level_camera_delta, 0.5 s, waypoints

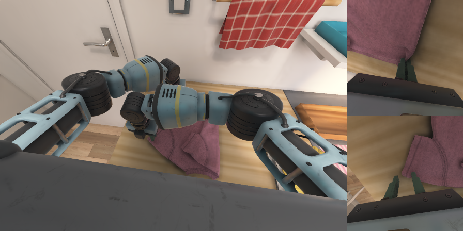R -112 500 234, 2 100 0, 97 -2 -23, 33. L 23 517 496, 20 96 18, -97 17 15, 3. Base. Head 8 55. Camera 534, 0 82 57, 100 0 0

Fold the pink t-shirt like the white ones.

R507499499500500500500 L506500499500500500503 B500506500
